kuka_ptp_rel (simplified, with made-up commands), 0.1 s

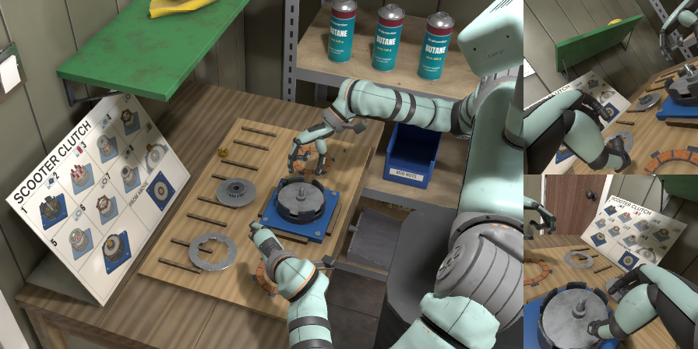R joints 10 42 -8 123 80 -75 40, 416 -187 118, -4 44 -90, 93 34 12, 31, tips 13 10 104, 12 70 106, 6 36 62. L joints 28 46 -52 122 9 -39 73, 432 45 101, 33 -47 -82, -75 40 -53, 19, tips 14 -18 90, 14 -62 91, 5 -37 63. Torso joints 277. Base. Camera 154 796 1043, 26 -69 -68, -94 -35 0

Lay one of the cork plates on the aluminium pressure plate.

R: PTP_REL {A1 -3.25, A2 -0.14, A3 3.96, A4 -1.96, A5 4.16, A6 4.15, A7 -10.20}
R: GRIP(32.6)
L: PTP_REL {A1 3.11, A2 -1.18, A3 -2.11, A4 -0.91, A5 4.80, A6 -5.95, A7 0.09}
L: GRIP(19.5)
